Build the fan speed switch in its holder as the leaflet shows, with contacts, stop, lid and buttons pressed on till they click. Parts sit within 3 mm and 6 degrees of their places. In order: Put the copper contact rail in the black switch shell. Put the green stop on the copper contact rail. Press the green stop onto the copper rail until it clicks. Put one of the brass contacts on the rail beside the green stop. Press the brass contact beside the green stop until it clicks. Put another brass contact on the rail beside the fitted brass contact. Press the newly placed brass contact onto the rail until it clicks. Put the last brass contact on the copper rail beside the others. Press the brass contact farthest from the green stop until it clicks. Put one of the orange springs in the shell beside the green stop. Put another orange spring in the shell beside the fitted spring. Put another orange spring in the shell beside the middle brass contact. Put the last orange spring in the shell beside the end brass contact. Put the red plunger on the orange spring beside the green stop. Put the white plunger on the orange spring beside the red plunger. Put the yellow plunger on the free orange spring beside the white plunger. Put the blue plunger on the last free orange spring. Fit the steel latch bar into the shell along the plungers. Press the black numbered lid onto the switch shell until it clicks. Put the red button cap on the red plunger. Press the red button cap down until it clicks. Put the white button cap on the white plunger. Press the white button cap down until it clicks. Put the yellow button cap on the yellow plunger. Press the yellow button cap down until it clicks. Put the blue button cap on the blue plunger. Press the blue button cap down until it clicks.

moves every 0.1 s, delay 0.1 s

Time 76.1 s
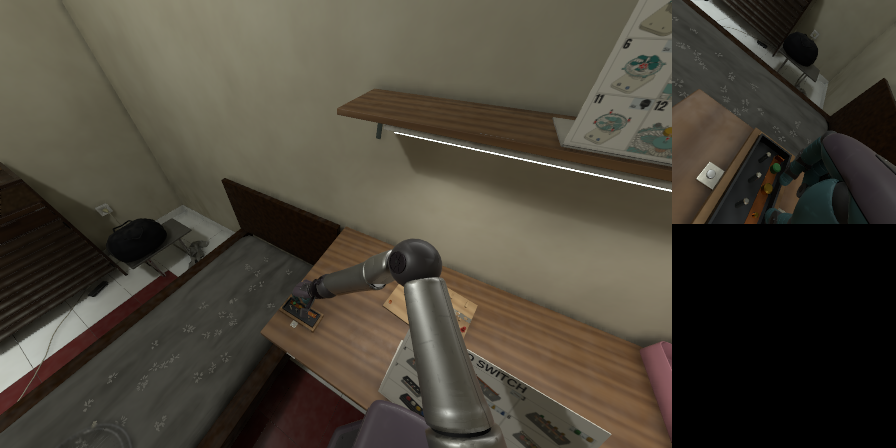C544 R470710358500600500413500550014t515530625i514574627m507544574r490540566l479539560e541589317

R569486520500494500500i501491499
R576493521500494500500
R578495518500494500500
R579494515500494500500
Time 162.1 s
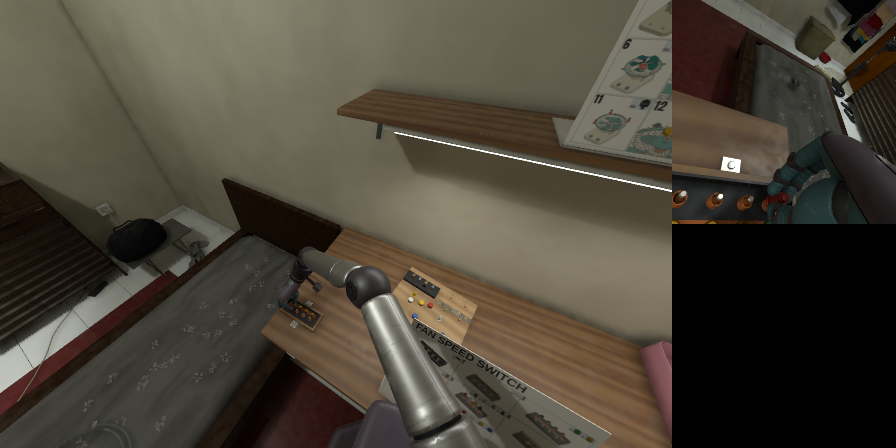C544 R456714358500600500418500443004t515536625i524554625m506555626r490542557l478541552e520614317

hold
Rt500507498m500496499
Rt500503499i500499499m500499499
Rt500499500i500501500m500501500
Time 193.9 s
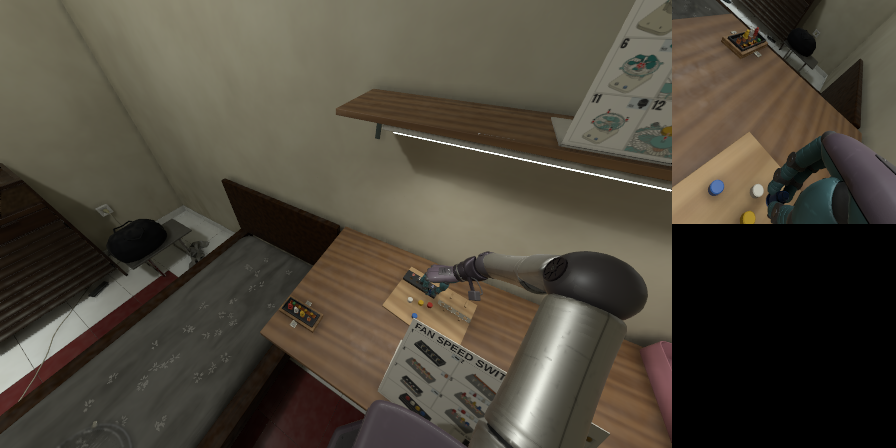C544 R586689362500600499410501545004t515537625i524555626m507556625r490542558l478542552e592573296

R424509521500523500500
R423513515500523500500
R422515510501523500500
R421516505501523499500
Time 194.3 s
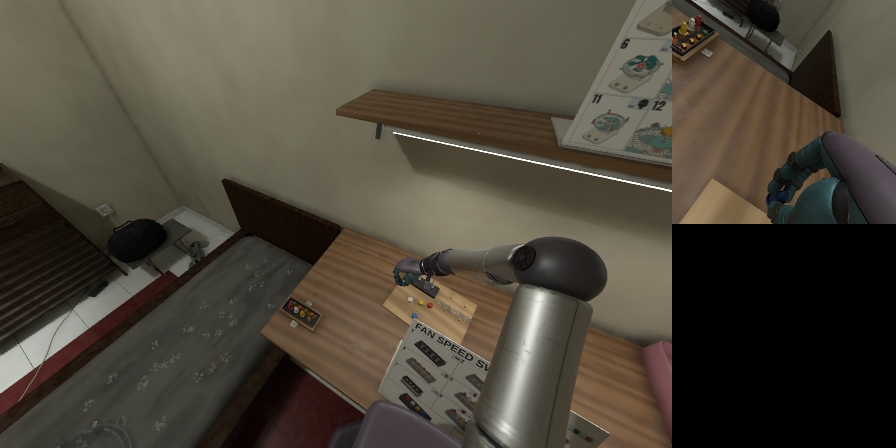C544 R561691371500600499425501566004t515537625i524555626m507556625r490542557l478542552e582571300

R421516500501523499500
R421516495500522499500
R421514490500522500500
R422511485500522500500e514546520
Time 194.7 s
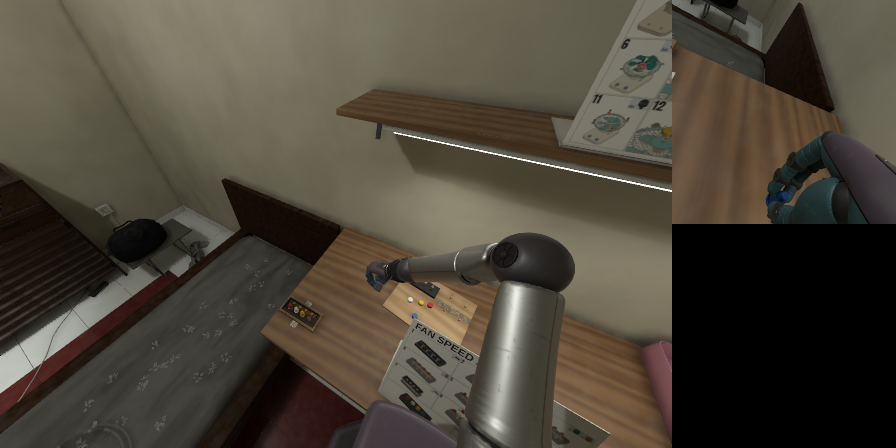C544 R535697372500600499445501584004t515537625i524555626m507556625r490542557l478542552e577574305

R423508481501523500500
R425506476501523500500t502509498r500501500
R426504470501523500500
R430503465501522500500e448522522
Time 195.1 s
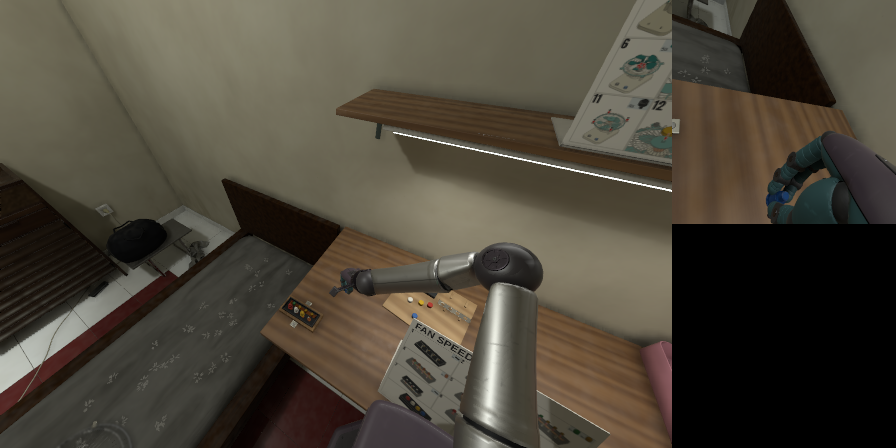C544 R509701367500600499468501595004t515537625i524555626m507556625r490542557l478542552e577588312

R435502461501521499500e444520519
R443503462501520499500
R451506464500518500500
R461510470500515500500
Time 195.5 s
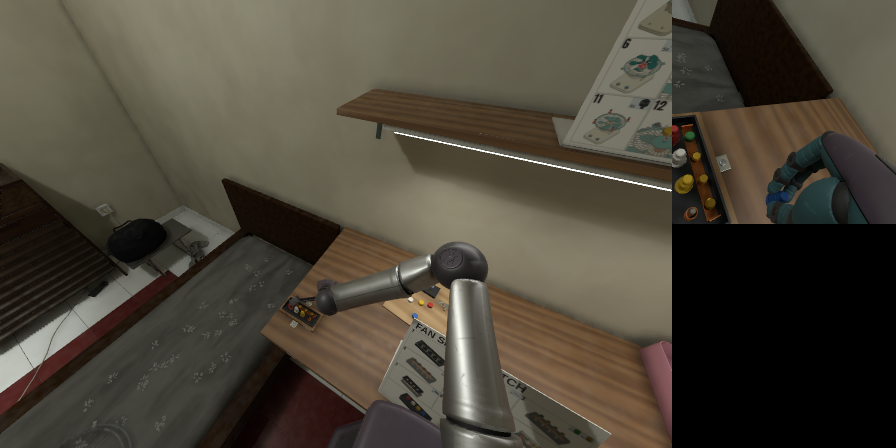C544 R487702355500600500493500600004t516537625i524555626m507556625r490542558l478542552e561594318

R470515477500511500500
R481518484500508499500
R490517492
R497512496
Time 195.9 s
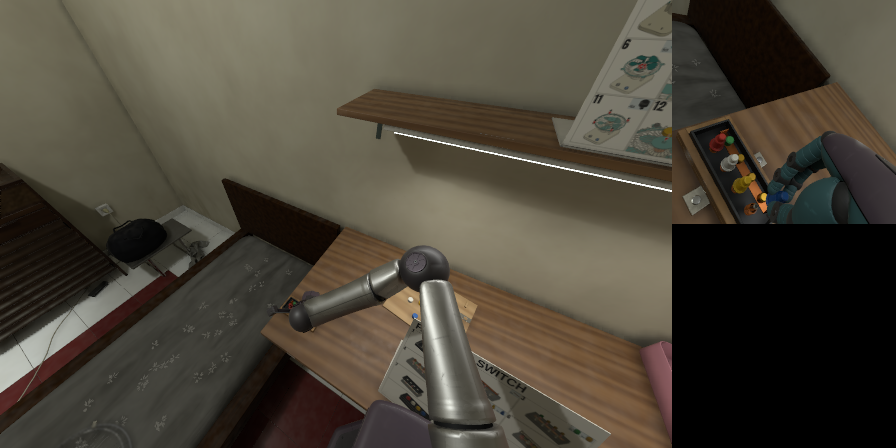C544 R476706347500600499508501600004t516537625i524555626m507556625r490542558l478542552e547600321

R499506498
hold
hold
hold
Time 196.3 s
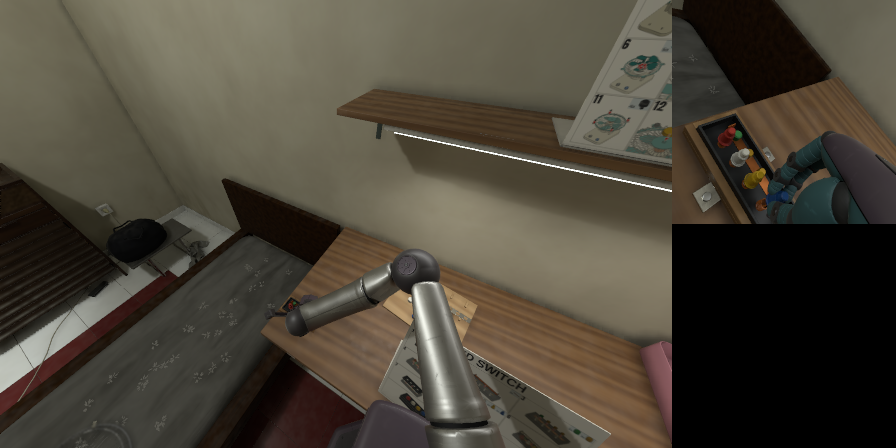C544 R475709346500600499509501600004t516537625i524555626m507556625r490542558l478542552e544603321

hold
R501499499
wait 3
R500499499
R500501499
R500503499
R500505499
R500506499
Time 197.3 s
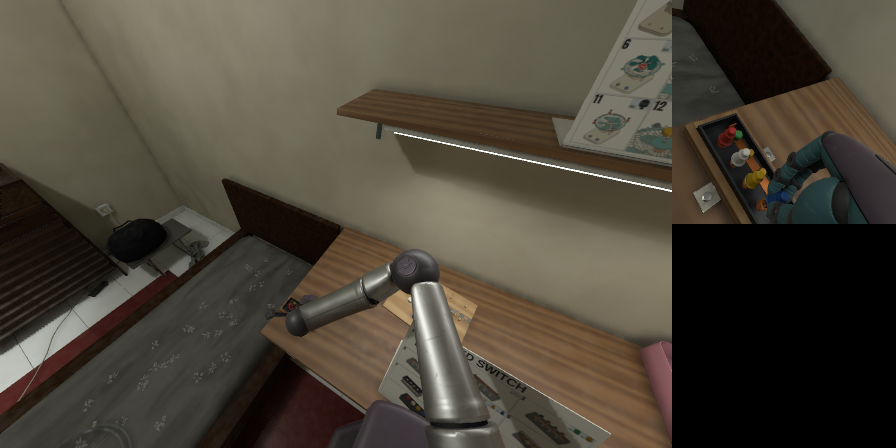C544 R475710346501600499509501600004t516537625i524555626m507556625r490542558l478542552e544603321

R500506499
R500507499
R500506499
hold
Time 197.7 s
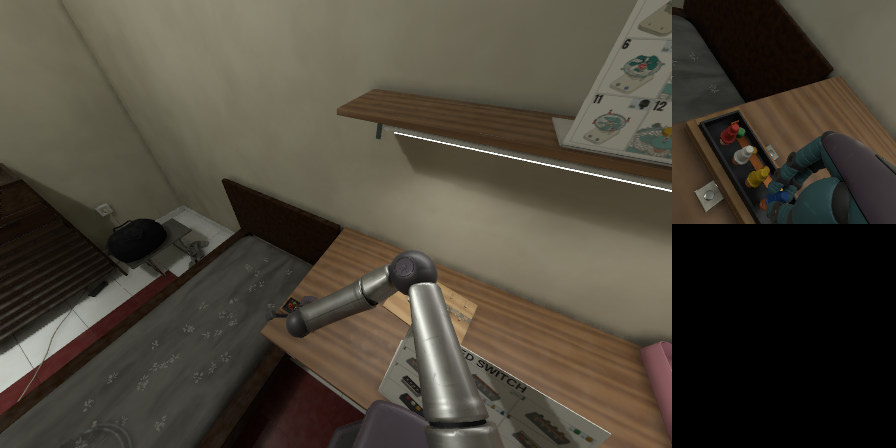C544 R475712346501600499509501600004t516537625i524555626m507556625r490542558l478542552e544605321

hold
R501500499
hold
Rt502509497m499497499
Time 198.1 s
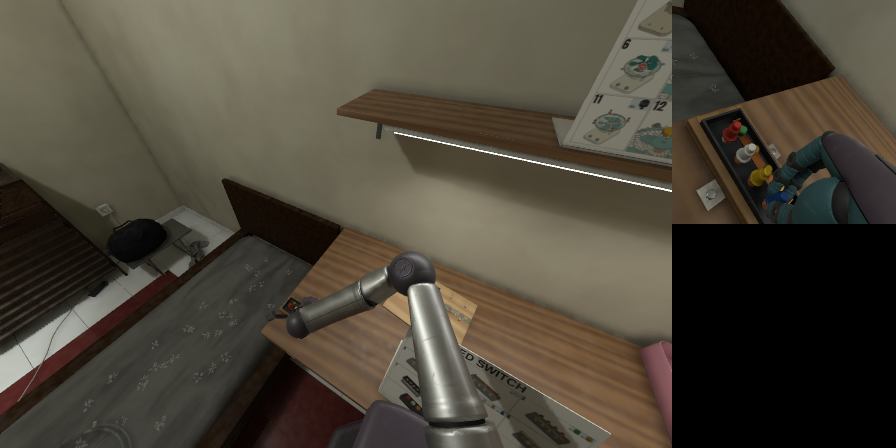C544 R475713346501600499509501600004t516537625i524555626m507556625r490542558l478542552e543606321

hold
Rt501504499i499498500m500498500
Rt500499500i500501500m501500500
Rt500497500i500502499m501502499
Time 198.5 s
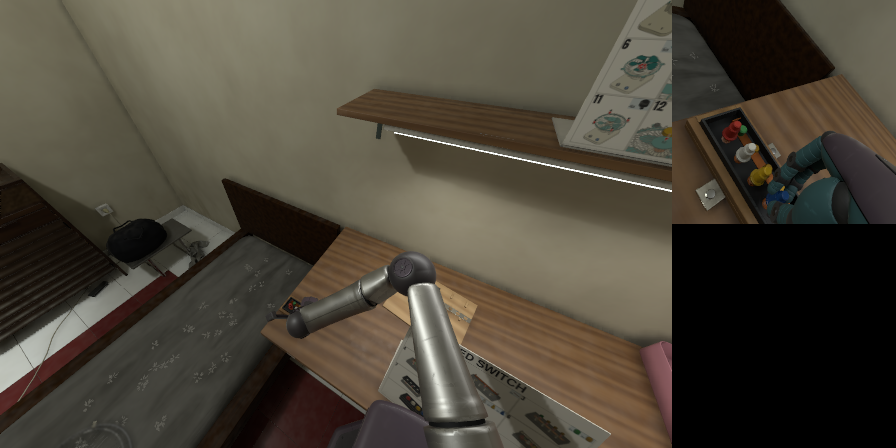C544 R475714346501600499509501600004t516537625i524556626m506556626r490542558l478542552e543606321

Rt500496500i500504499m500504499
Rt500494500i500507500m500507500r500500502l500499502
R500499498t500496499i500505500m500505500r500498503
Rm500502500r500498504l501498503
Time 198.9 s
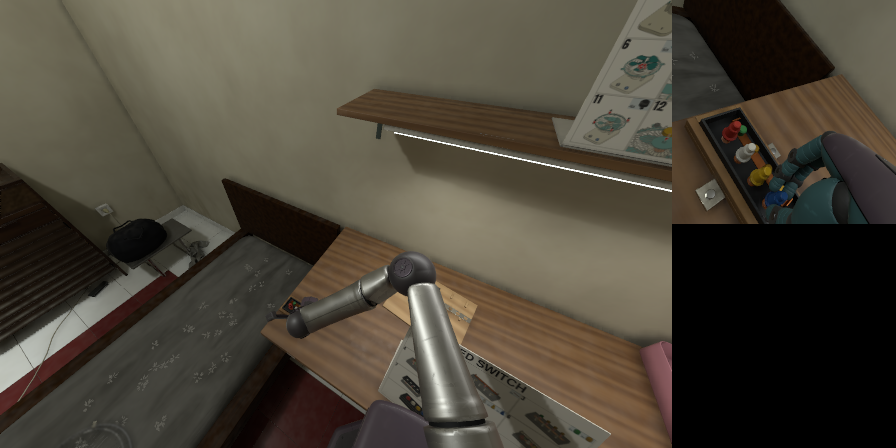C544 R475714347501600499509501600013t516532625i524560625m507561625r490542558l478541552e543606321

Rt499500500r500500502l500499503
R500492499r500500502l500500502
R500481499t500501500r500500502l500500502e507492499
R509471502501499500500t500501500r500500502e515481497
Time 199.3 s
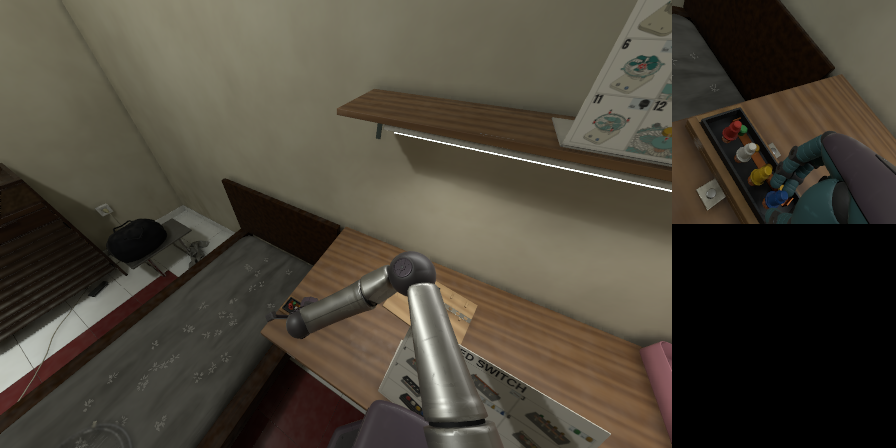C544 R475713346501600499509501600018t515530625i524563625m507563625r490541562l478540556e543605321

R522467506500497500500i500499500r500500502l500500502e529474495
R541472514500494500500r500500502e543469492
R558481520500490500500r500500502e557473489
R570490524500487499500l501500501e564477486
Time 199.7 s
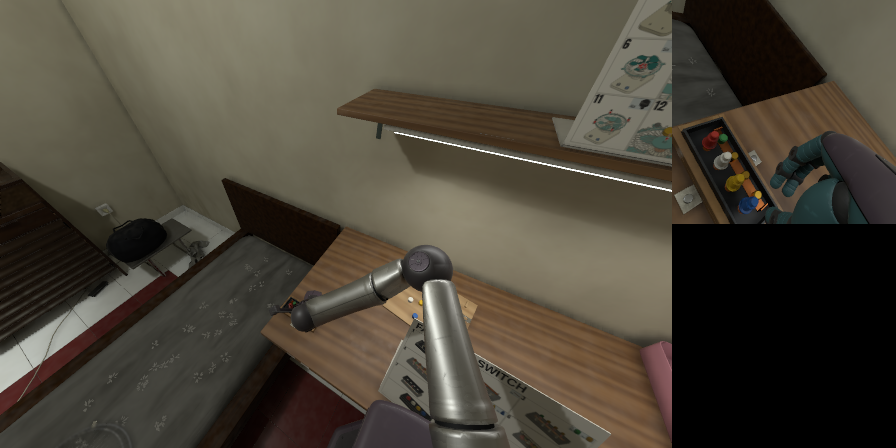C544 R481704349501600500506500600016t515531625i524562625m507563625r490541564l478540558e551598320

R576496525500486499500r500499501
R578498525500486499500
R578499525500486499500l500499501
R579499524501485499500
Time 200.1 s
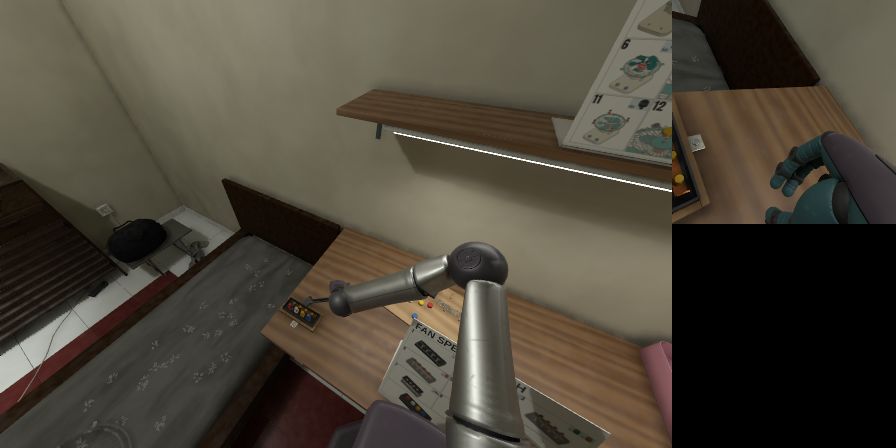C544 R504702357502600500491500600016t515531625i524562625m507563625r490540566l479540559e572590315

R579499524501485499500e548487472
R579499523501486499500e541488473
R579499523500486500500e531487476
R580499521500486500500e520485480
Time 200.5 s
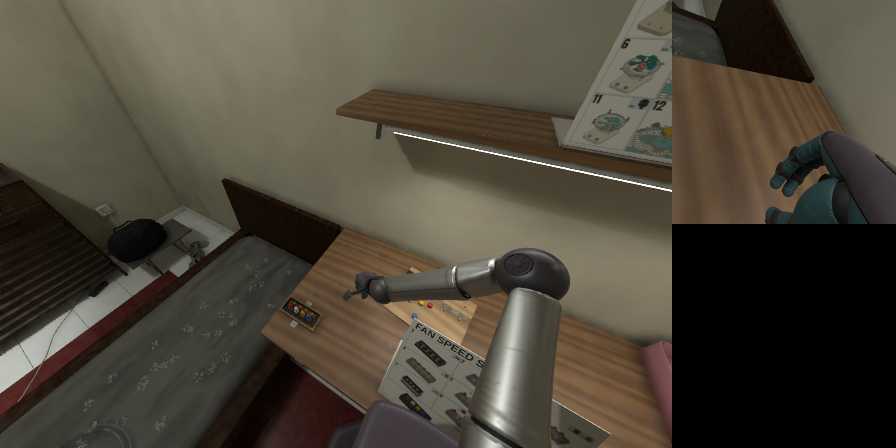C544 R533702367503600501473500596016t515531625i524562625m507563625r490540566l478539560e591584304

R580499519501486500500
R581499514501486499500
R582499508501485499500
R583499500501485499500
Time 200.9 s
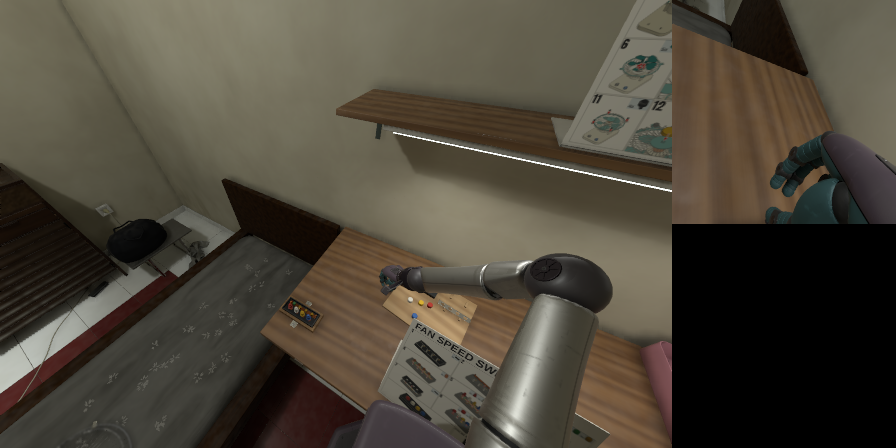C544 R556702373503600502459500591016t515531625i524562625m507563625r490540566l478539560e594581300

R582498493501485499500
R581499484501486499500
R579499476500486499500e527506479
R575501469500486499500e528509478
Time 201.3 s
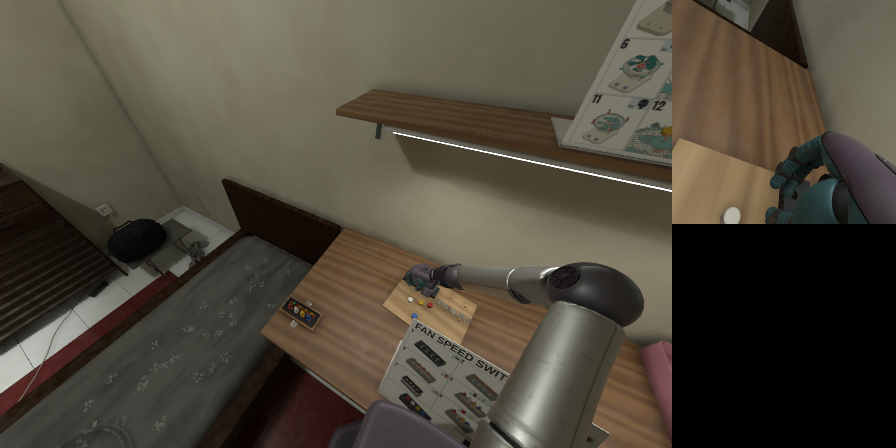C544 R583702373504600504444499583016t515531625i524562625m507563625r490540566l478539560e601581294

R570503466500487500500e527511479
R562508467501488500500e526516481
R554513471501489500500
R542519476500491499500
